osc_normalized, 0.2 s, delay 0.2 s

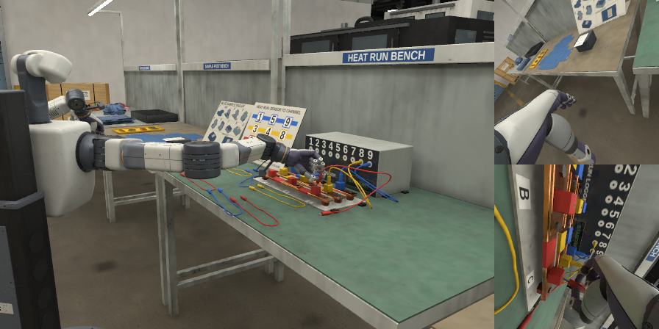R 243 -868 907, -49 -73 -47, 82 -57 3, 1, tips 18 35 106, 19 57 108, 7 44 67, -10 41 60, -22 40 54. L 582 128 944, 0 0 -100, -100 0 0, 96, tips 15 12 123, 21 -106 124, 4 -106 125, -13 -107 122, -28 -104 102. Base. Camera -1006 -824 1252, 96 16 -23, 16 -99 0

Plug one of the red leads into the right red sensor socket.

[0.011, 0.011, -0.008, 0.000, 0.000, 0.000, 1.00, 0.000, 0.000, 0.000, 0.000, 0.000, 0.000, 0.000, 0.000, 0.000, 0.000, 0.000, 0.000, 0.000, 0.000, 0.000, 0.000, 0.000, 0.000, 0.000, 0.000, 0.000, -1.00, 0.000, 0.000, 0.000, 0.000, 0.000, 0.000, 0.000, 0.000, 0.000, 0.000, 0.000, 0.000, 0.000, 0.000, 0.000, 0.000, 0.000, 0.000]
